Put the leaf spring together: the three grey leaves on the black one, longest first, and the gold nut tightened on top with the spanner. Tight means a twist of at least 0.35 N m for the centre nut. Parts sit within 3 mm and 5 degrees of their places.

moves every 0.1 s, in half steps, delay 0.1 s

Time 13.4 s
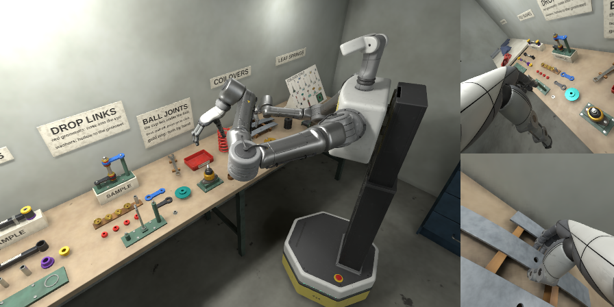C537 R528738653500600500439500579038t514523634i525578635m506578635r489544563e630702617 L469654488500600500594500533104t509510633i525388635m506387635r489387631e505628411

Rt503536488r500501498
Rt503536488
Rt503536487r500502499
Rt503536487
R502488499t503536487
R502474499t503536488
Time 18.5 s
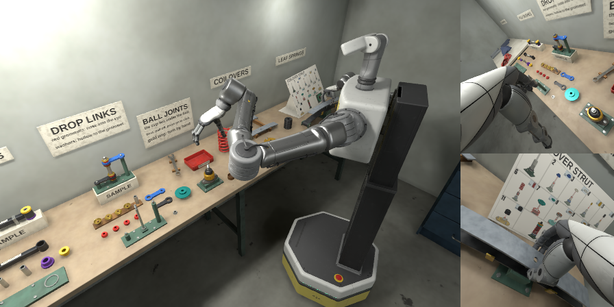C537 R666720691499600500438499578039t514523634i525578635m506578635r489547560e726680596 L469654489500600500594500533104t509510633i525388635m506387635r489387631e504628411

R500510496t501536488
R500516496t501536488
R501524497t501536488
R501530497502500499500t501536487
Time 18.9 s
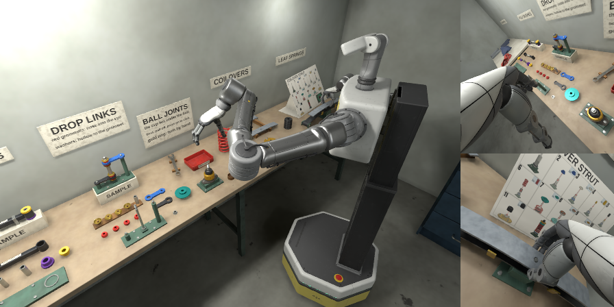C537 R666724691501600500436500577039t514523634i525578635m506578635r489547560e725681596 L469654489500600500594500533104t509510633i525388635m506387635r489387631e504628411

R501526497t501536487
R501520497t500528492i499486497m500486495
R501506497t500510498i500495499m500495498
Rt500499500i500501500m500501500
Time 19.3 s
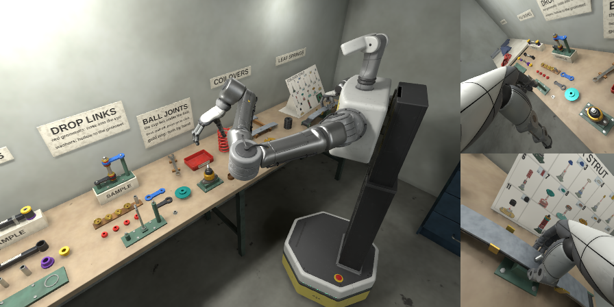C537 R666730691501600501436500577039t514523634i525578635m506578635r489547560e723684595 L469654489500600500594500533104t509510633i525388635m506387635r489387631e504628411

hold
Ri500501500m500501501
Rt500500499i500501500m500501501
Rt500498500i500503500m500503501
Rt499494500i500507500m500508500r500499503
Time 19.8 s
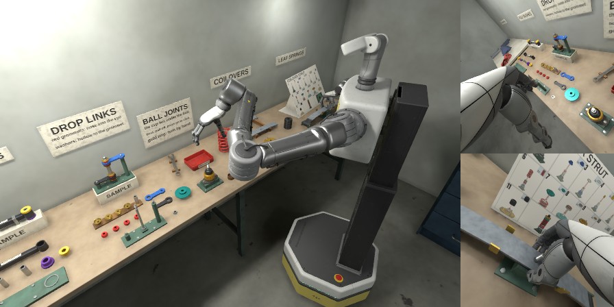C537 R666730691501600501436500577043t514520634i526580635m506579635r489547560e723684595 L469654488500600500594500533104t509510633i525388635m506387635r489387631e504628411

Rt499492500i500508500m500512500r500497506
Rt499495500i500505500m500512500r500497507
Rt500498500i500501500m500503500r500498507
Rt500501500m500497500
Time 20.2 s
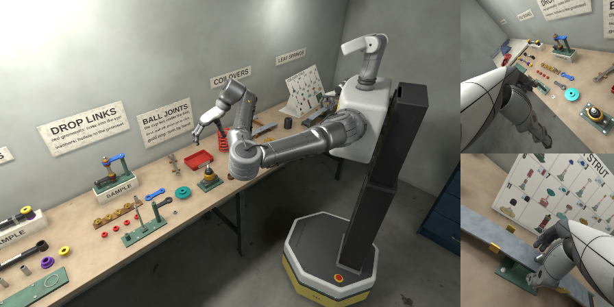C537 R666730691501600501436500577059t513513634i526588635m506590635r489544566e723684595 L469654488500600500594500533104t509510633i525388635m506387635r489387631e504628411

Rr500500503
Rr500500502
hold
hold
hold
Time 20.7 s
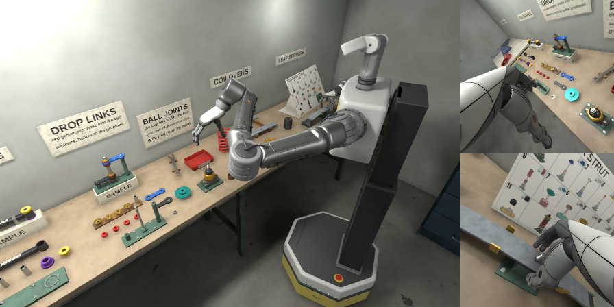C537 R666730691501600501436500577057t513514634i526587635m506587636r489543571e723684595 L469654488500600500594500533104t509510633i525388635m506387635r489387631e504628411

R501476497
R499452498
R491436494
R478432488
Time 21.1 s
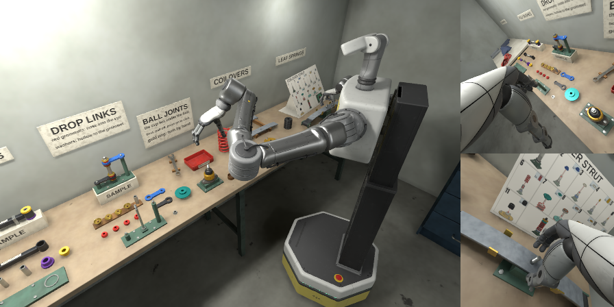C537 R665724691501600501436500577057t513514634i526587635m506587636r489543571e724682595 L469654488500600500594500533104t509510633i525388635m506387635r489387631e504628411

R449444476
R424460466
R406472458498502501500
R400478455
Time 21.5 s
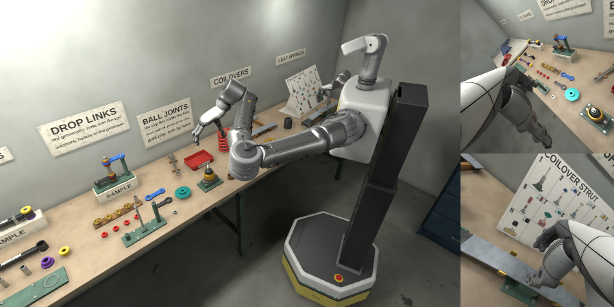C537 R654714686501600501436500577057t513514634i526587635m506587636r489543571e724680598 L469654488500600500594500533104t509510633i525388635m506387635r489387631e504628411

R399482453
R399482453e452526533
R400484455
R397486454
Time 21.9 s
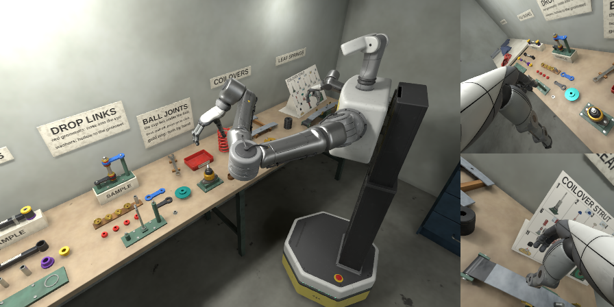C537 R632711676501600501437500578057t513514634i526587635m506587636r489543571e717684604 L469654488500600500594500533104t509510633i525388635m506387635r489387631e504628411

R397490454
R399492453
R399494453
R400498455499502503500
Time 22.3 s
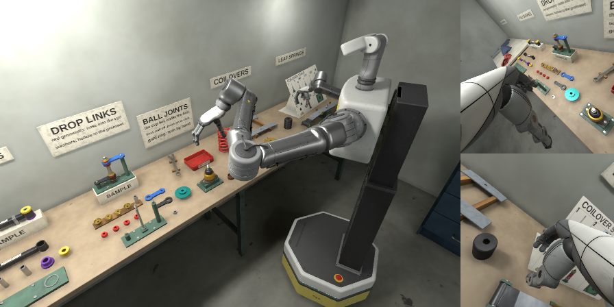C537 R611709667501600501437500578057t513514634i526587635m506587636r489543571e704689612 L469654488500600500594500533104t509510633i525388635m506387635r489387631e504628411

R399502453
R399506453
R399508453
R400512455
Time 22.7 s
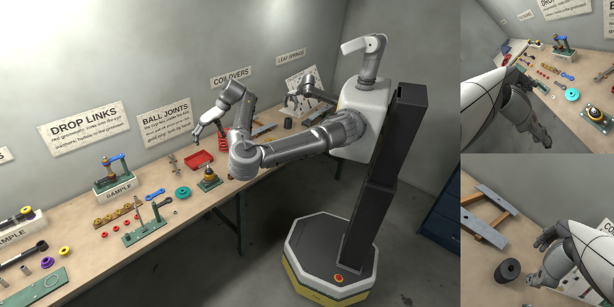C537 R589710658500600500438500579056t513514634i526587635m506587636r489543571e687694619 L469654488500600500594500533104t509510633i525388635m506387635r489387631e504628411

R400514455
R400518455
R400520455500502500500
R402522454
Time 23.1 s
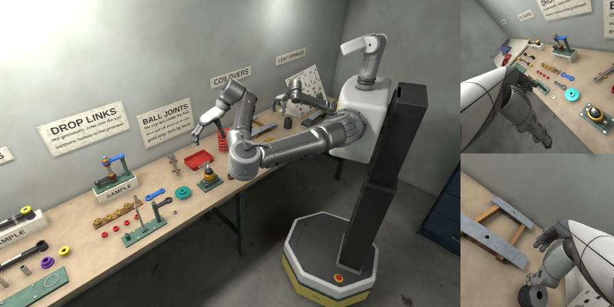C537 R568714649500600500438500579056t513514634i526587635m506587636r489543571e667699621 L469654488500600500594500533104t509510633i525388635m506387635r489387631e504628411

R402522454
R405524456499500503500
R416536461
R433548469
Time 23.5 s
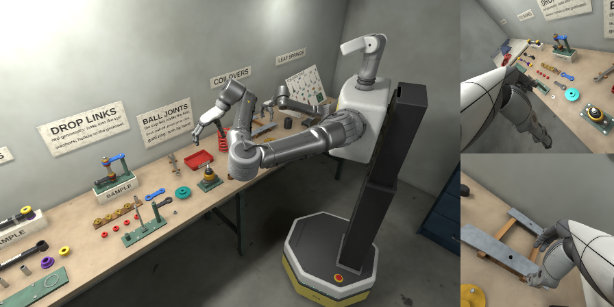C537 R547719640500600500439500579056t513514634i526587635m506587636r489543571e646704618 L469654488500600500594500533104t509510633i525388635m506387635r489387631e504628411

R462550482
R487544491
R502526499
hold
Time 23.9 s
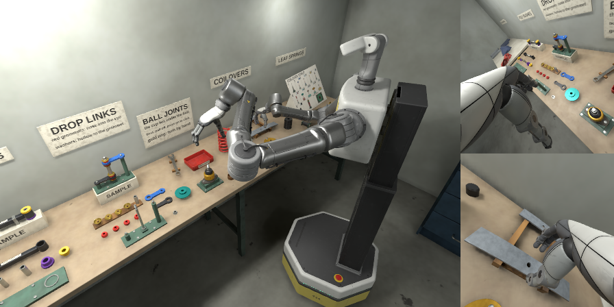C537 R540729637500600500439500579056t513514634i526587635m506587636r489543571e639707614 L469654488500600500594500533104t509510633i525388635m506387635r489387631e505628411

R503500501
hold
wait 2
R504500502
hold
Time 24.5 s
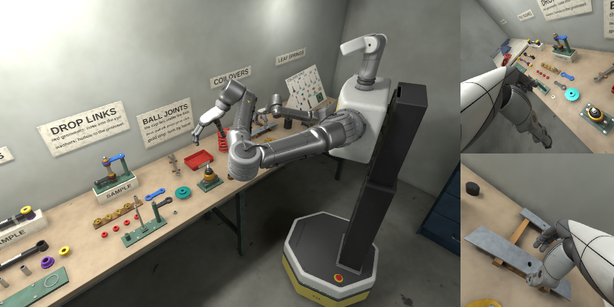C537 R540730637500600500439500579056t513514634i526587635m506587636r489543571e640707613 L469654488500600500594500533104t509510633i525388635m506387635r489387631e505628411

hold
hold
R503512501e502498503
R503524501
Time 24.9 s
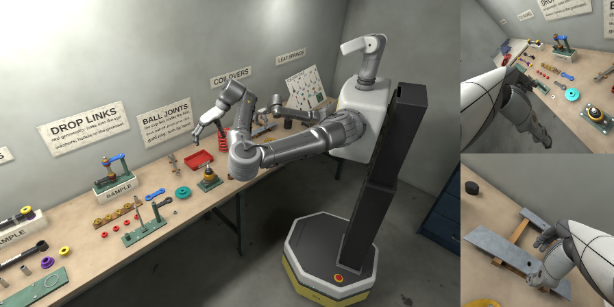C537 R540730637500600500439500579056t513514634i526587635m506587636r489543571e640707613 L469654488500600500594500533104t509510633i525388635m506387635r489387631e505628411

R503530501
R502526499
R502520499
R502512499
